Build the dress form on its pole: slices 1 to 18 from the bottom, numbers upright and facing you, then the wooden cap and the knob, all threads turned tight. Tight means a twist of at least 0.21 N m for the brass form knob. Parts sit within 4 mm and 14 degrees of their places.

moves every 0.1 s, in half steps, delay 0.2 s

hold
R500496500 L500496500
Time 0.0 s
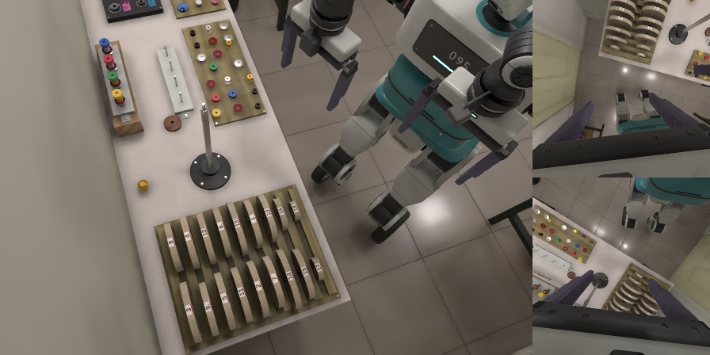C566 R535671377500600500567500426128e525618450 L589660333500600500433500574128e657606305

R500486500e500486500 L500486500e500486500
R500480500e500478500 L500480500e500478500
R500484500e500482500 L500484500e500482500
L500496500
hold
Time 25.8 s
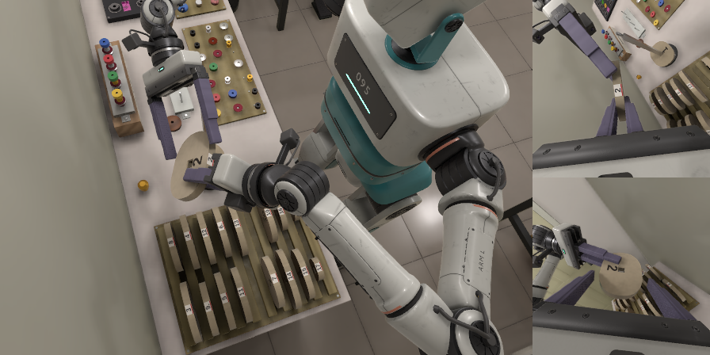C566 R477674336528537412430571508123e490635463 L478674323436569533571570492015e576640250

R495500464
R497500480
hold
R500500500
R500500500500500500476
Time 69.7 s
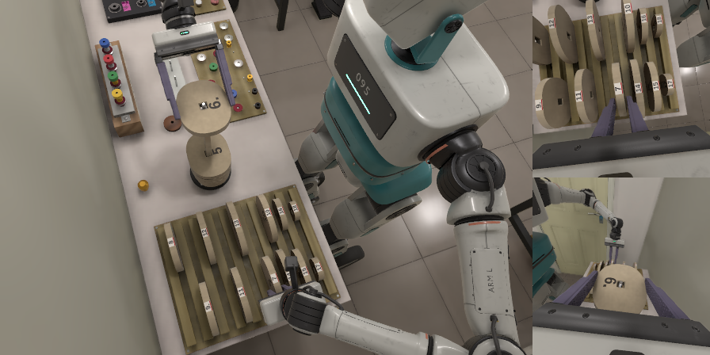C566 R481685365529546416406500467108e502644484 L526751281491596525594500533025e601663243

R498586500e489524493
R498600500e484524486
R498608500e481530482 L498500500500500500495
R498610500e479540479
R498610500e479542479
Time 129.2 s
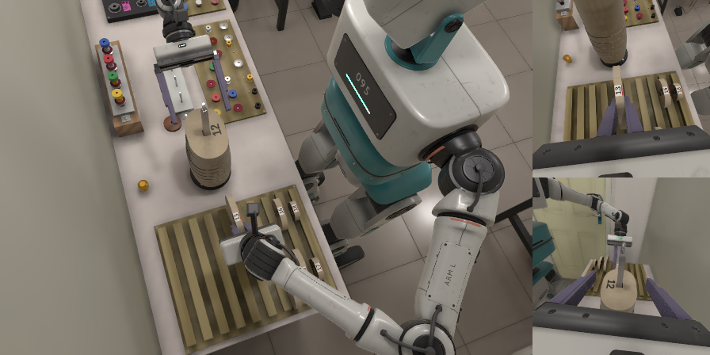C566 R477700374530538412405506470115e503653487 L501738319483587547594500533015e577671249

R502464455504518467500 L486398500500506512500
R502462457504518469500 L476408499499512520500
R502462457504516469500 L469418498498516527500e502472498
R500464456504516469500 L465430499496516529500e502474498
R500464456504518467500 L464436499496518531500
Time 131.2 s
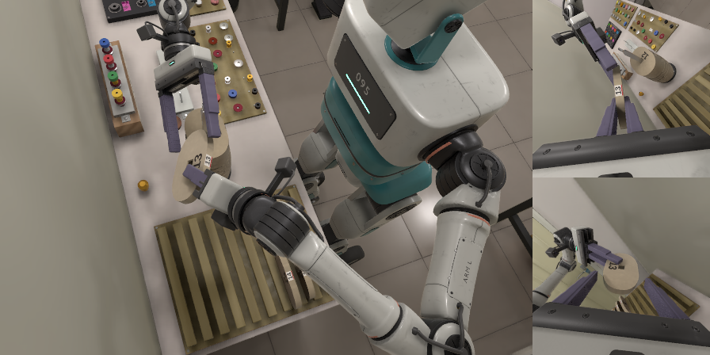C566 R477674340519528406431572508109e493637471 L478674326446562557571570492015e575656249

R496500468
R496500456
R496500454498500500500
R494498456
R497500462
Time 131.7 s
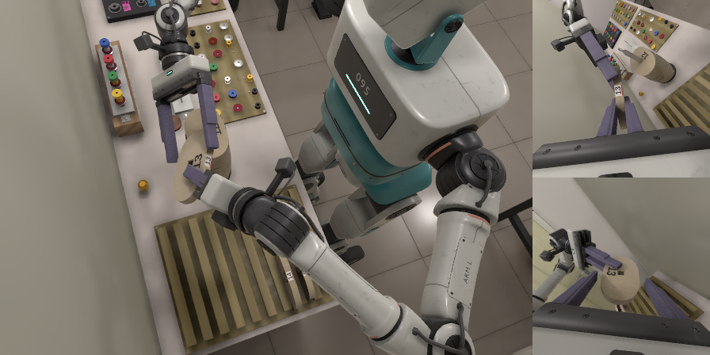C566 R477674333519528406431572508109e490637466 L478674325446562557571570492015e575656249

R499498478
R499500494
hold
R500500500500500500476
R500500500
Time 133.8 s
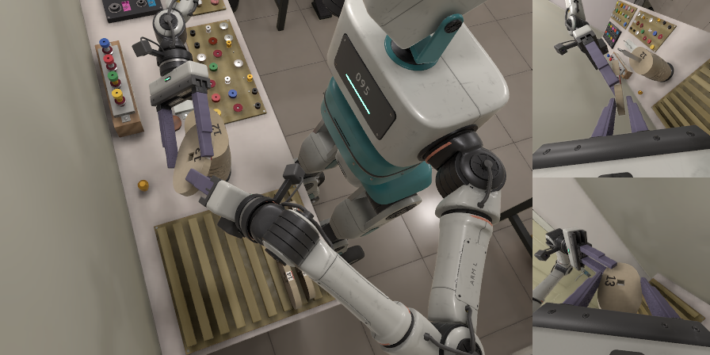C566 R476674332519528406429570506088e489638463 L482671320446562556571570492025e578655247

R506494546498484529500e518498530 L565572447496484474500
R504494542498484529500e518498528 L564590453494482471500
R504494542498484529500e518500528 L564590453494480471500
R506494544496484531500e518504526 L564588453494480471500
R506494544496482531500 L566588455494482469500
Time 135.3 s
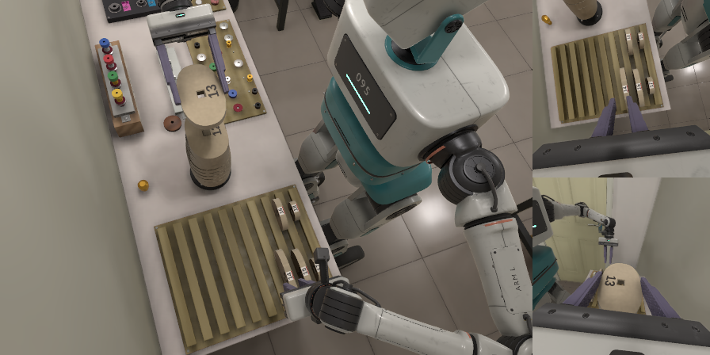C566 R480673366530540414406500467088e503643486 L535735281487596526595504530025e615662244

L502530502
hold
L500500500
hold
R500500500 L498502500
R502508498498500500500 L499514504
R504518497496500499500 L499528510
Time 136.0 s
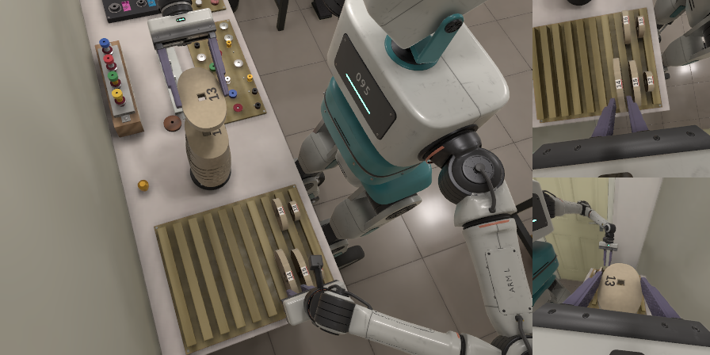C566 R480676367530540414406500467088e503644486 L537745280491596525594501533025e614663244

R502528498 L497538510
R502532500 L495542511
R502534500 L495540511
R500534500e498502498 L497534510500500500487
R498542500e495504497 L499520506
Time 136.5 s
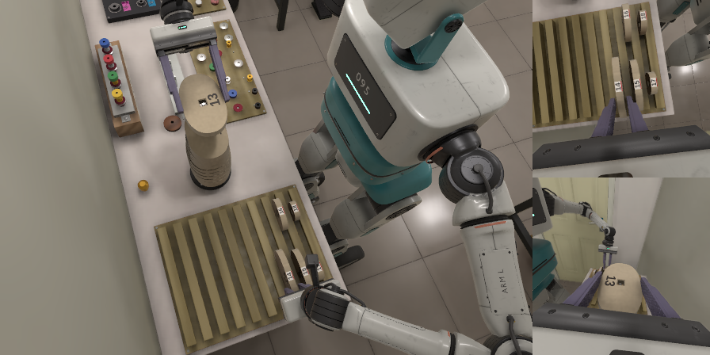C566 R481681366531538413406500467088e503646486 L536753283491596525594501533025e611666244

R500552500e493510495
R500572500
R498584500 L500500498500500500495
R500576500
R500556500
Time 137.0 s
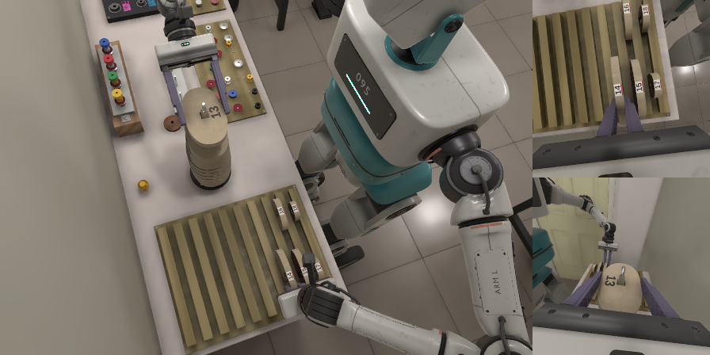C566 R481695366531538413406500467088e501649485 L536758284491596525594501533016e609668244

R500532500
R498514500500500500521
hold
R500500500
hold
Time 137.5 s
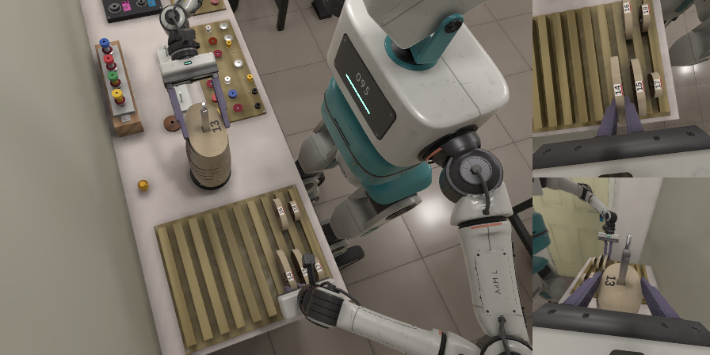C566 R481708366531538413406500467088e499654483 L536758284491596525594500533015e609668244

hold
hold
hold
hold
R498498502 L500498500
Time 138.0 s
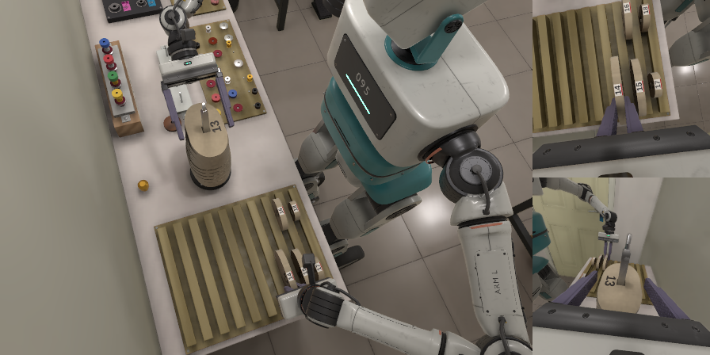C566 R481708366531538413406500467109e499654483 L536758284491596525594501533015e609668244

R496486515 L500480500
R490470528500502500492 L500456500
R487448536501504494500 L500426500
R483432535502506488500e525480523 L498404502
R487440508503510479500 L496394503
R496456474502514471500 L491394505500502502500
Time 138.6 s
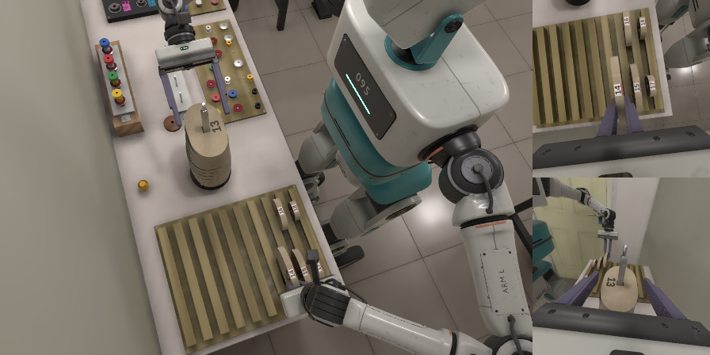C566 R478699372530538412405503469101e503653487 L536746284490597524594501533015e611665244

R502468457504516467500 L476398513499506508500
R502468455504516469500 L457406522500510516500
R502468457504516469500 L438418533499514522500e463484497
R502468457504518467500 L425428539498516527500e453484496
R500470458504518467500 L417432542498516531500e449488499
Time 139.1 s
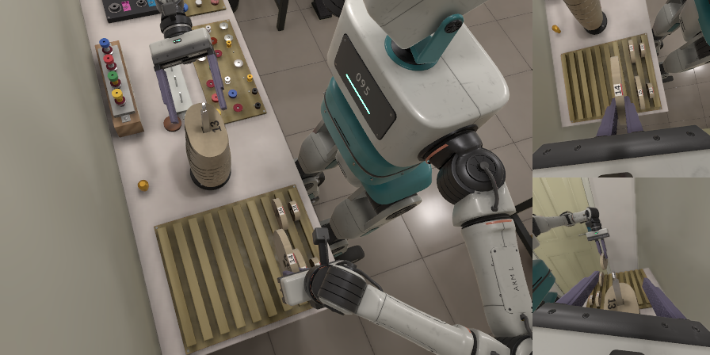C566 R477688365527533410406530482101e502649486 L529718287483596524595509528015e611660243

R502470457504516469500 L415434544498516531500e448492501
R502468455504516469500 L415434544496516533500e448490505
R500468456504518469500 L415436544496516533500e448486507
R500470456504518469500 L415436544498518533500
R500472454502516471500 L415434544498518531500
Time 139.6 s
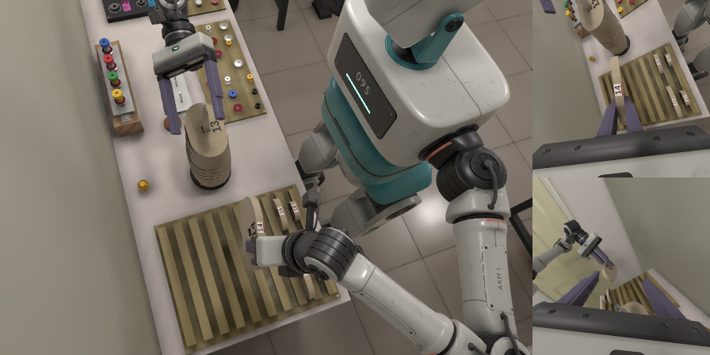C566 R478680353522529407418557498101e498643481 L507700299462589525592536513015e596656243

R499480452501512480500 L417432544496516531500
R498490456501506490500 L417434546496516533500
R496494472499502496500 L422436551498516531500
L433444558498514527500
L460462558498508518500
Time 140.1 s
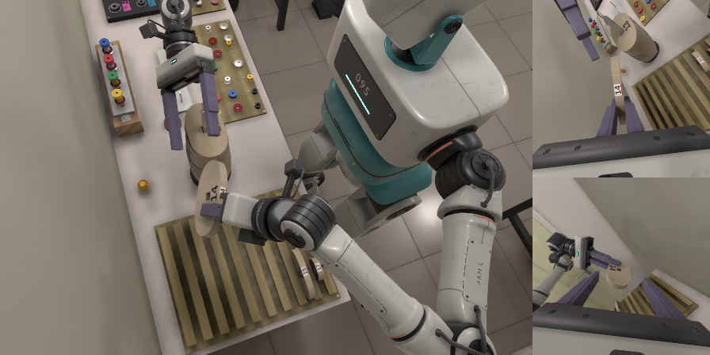C566 R477674341518528406431572508101e494639473 L484682311443576531579561497015e581653246

L485482551499504510500
L498494529
hold
hold
hold
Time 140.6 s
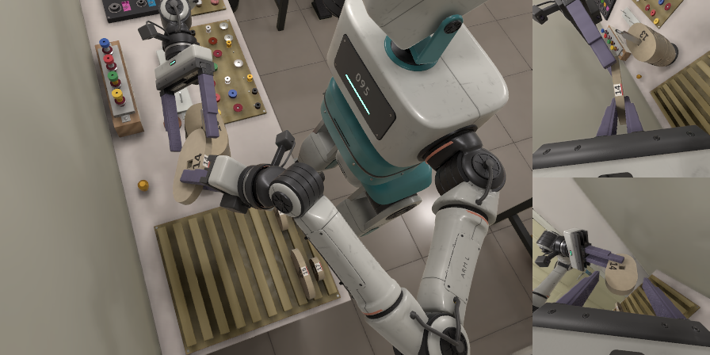C566 R477674340518527405431572508101e493639472 L476675323436569533571570492015e571652251

hold
R498502484e492492485
R496502468
R496502456
R494500454
R494498458
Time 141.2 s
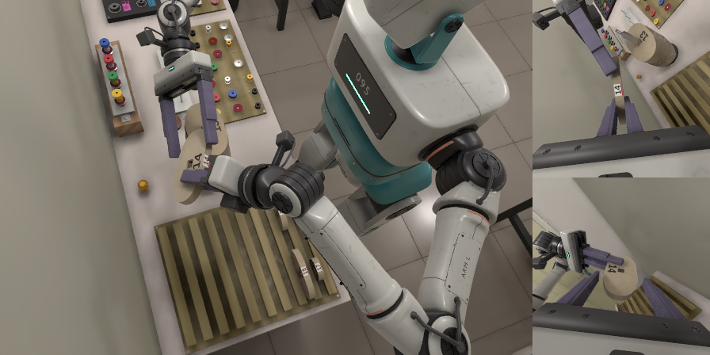C566 R477675336518527406431572508101e492638469 L476675323436569534571570492015e571651250

R495498464498500500500
R497500478
hold
hold
R500498502500500500476
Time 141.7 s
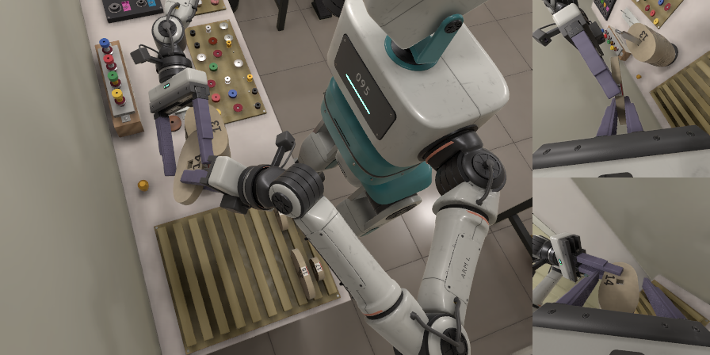C566 R476675327518527405431572507101e487638460 L476675323436569534571570492015e571651250

hold
R500500500
hold
hold
hold
hold
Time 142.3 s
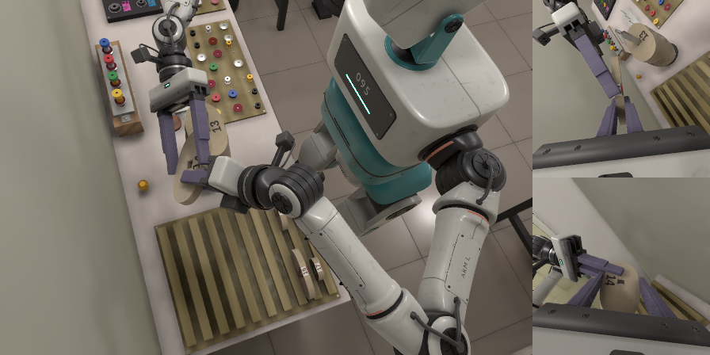C566 R476674327518527405431572507081e487638460 L476676323436569534571570492015e571651250

R498502500500500500495
L500498500500500500510
hold
hold
hold
hold
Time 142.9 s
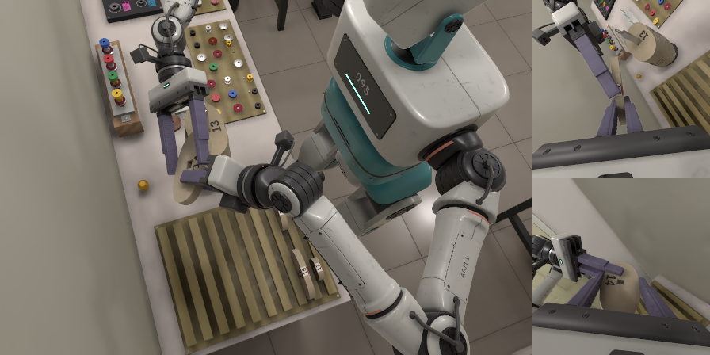C566 R476674327518526405431572506080e487639460 L476676323436570533571569492018e571651251

R502498500
R502498502 L502500498
R502498516 L513490488
R504498530500500502500 L529478476
R506496544499496510500 L551480461501498496500
R507496550498490518500 L568496450503494490500
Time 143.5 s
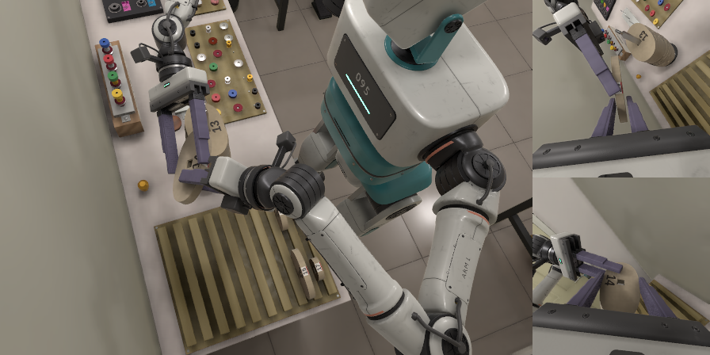C566 R476675329518527405431572507080e488639461 L477674322436569533571570492025e572651250

R505494548497486525500 L574532451502490482500
R506494542498486527500 L573564458501488478500
R505494540498486527500 L569582460503488475500
R505494538498486527500e515498522 L569584462502488473500e559512490
R505492538498484527500e515498522 L569582462502486473500
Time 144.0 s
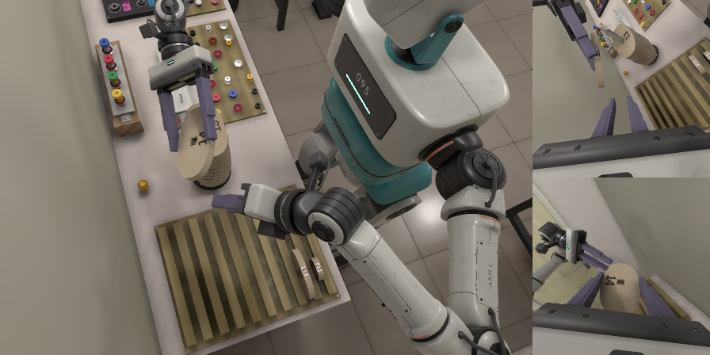C566 R477673341521529407419559500080e493639471 L494678310442575530579562498025e588653245

R505494538498484527500e515500522 L569578462502486473500
R503494538498486527500 L572580464502486473500
R503494538498486527500 L571580462502486473500
R505494538498486527500 L571580462502486473500
R503494538497486525500 L570578464502486473500
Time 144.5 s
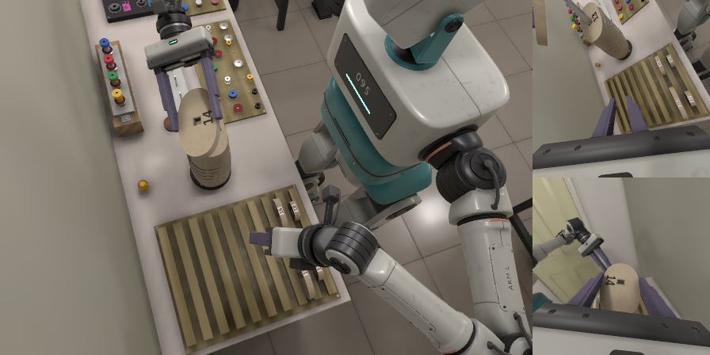C566 R478672351526532409408536487080e497639478 L513701300458587527591541510025e604656243

R505494540497486525500 L570578464502486473500
R503496538498486527500 L571578462503486475500
R505504536498486527500 L571578462503488475500
R505514534497486523500 L568580464503488475500
R501524522498490514500 L559584472501488478500
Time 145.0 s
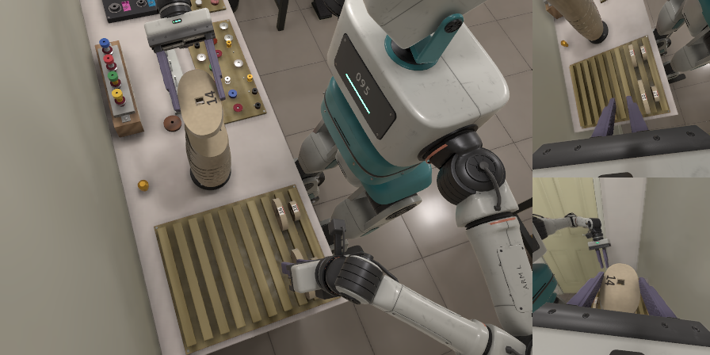C566 R479670362529537412404512474080e502642484 L533722290476594525595518524025e618659244

R499530510 L546588480500490482500
R500520502500500502500 L527576492500494488500
R500508500 L510554501
L502528502
hold
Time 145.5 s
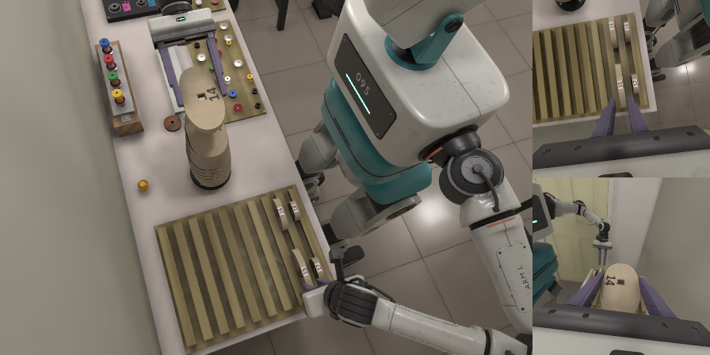C566 R480675367530539413406500467080e503645486 L547745284491596525594500533025e623662245

hold
hold
hold
R502502500496498499500 L499514504
R504506499492498497500 L497530510
R502516500494500497500 L496538513
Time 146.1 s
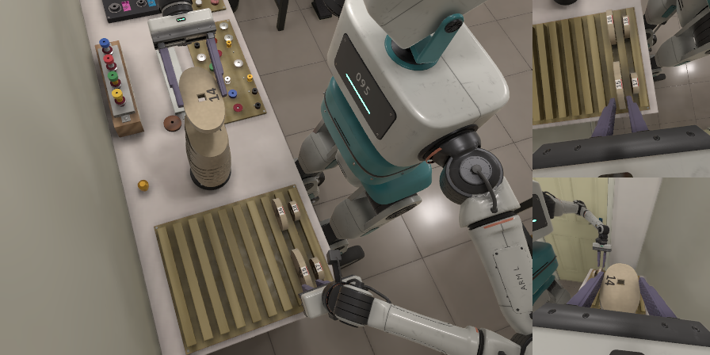C566 R480676367530539413406500467080e503645486 L547748284491596525594500533025e622662245

R502528500 L495540511
R500534500e498502498 L497538510
R500536500 L497534508500500500487
R500536500 L499520504
R500542500 L500506502
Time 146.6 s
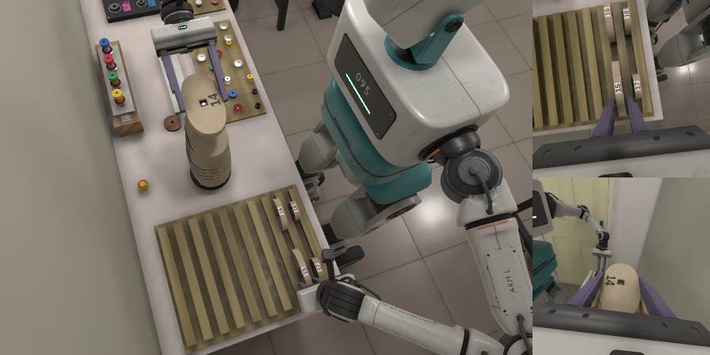C566 R481681367531535412406500467080e503647487 L546758287491596525594500533025e618666244

R500558500
R500576500
R500572500 L500500500500500500495
R500556500
R500532500
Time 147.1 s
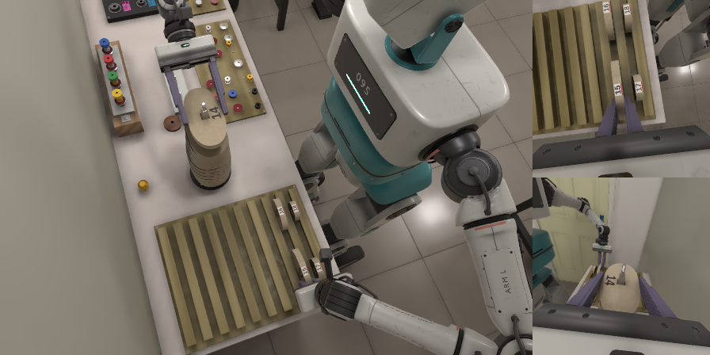C566 R481695367531535412406500466080e501651485 L546760287491596525594500533016e616667244

R500516500500500500521
hold
hold
hold
hold
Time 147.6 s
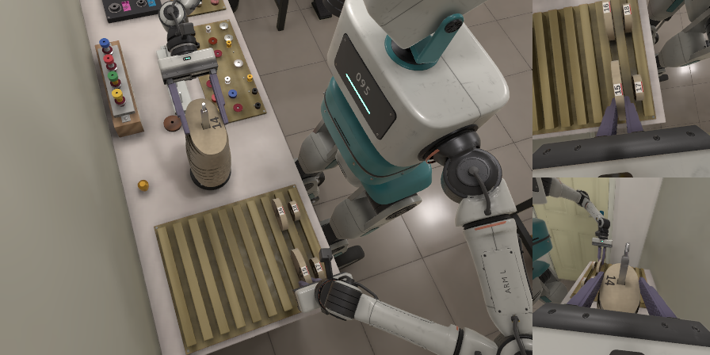C566 R481704367532535412406500466080e500654484 L546760287491596525594500533015e616667244

hold
R498498502e497492496 L500496500
R494486513 L500480500
R489468526500500500490 L500458500
R487448538501502494500 L500432500
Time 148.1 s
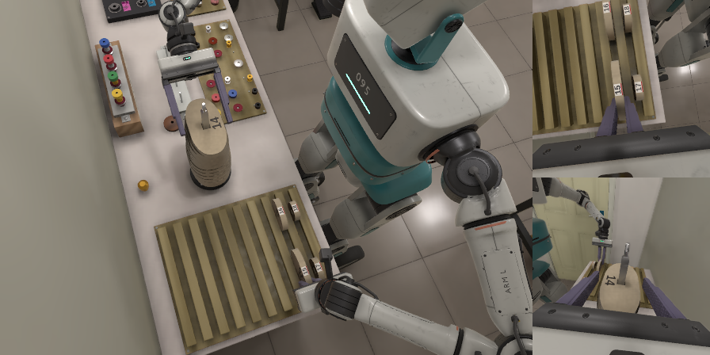C566 R481704367532535412406500466101e500654484 L546760287491596525594500533015e617667244

R483434537502506488500 L498410500
R489444508503512479500 L494400501500500502500
R496462474504514471500 L489398506501502504500
R502472457504516467500 L471404512499506508500
R502474455504518467500 L452412519500508512500
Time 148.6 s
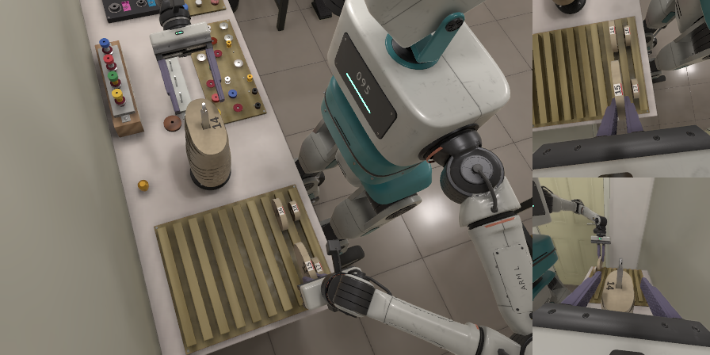C566 R477691374530534411405509471091e505651489 L545740288490596525594501533015e621661245

R502474455506516469500 L435422525498512518500e456492490
R500474456506516469500e485478480 L423432529497514525500e451490495
R500474456504518469500e487476482 L416438532498514527500
R502474457504518469500 L414440534498514527500
R502476457504516469500 L414438534498514527500
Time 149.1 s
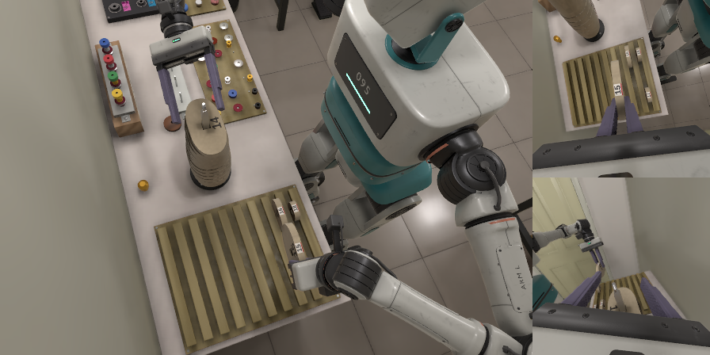C566 R477683362526530408409539487091e501647484 L532717293479595524596516524015e613659243

R500476456504516469500 L414438534498514529500
R500476454506516469500 L414440534498514529500
R499476452504516471500 L416438534498516529500
R499484452503512479500 L416438534498516529500
R498492456501506490500 L416438534498514527500
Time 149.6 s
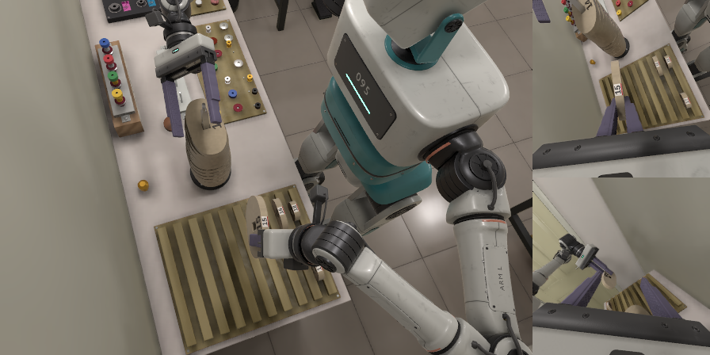C566 R478677349520527406423564503091e497641478 L508701302459588526591539511015e597657243

R496496472499502496500 L414438534498514527500e443484514
L416438536498514529500
L423440543498514527500
L434448549497512523500
L458466550498506516500
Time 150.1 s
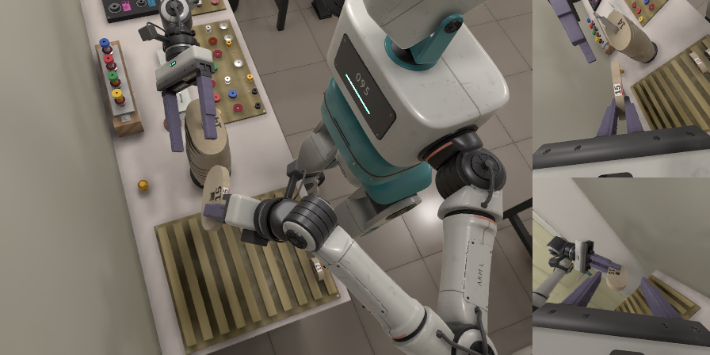C566 R477674340517527405431572508091e493639472 L485684311443576531579561497015e581654246

L484484545501502508500
L498494527
hold
hold
L502502500
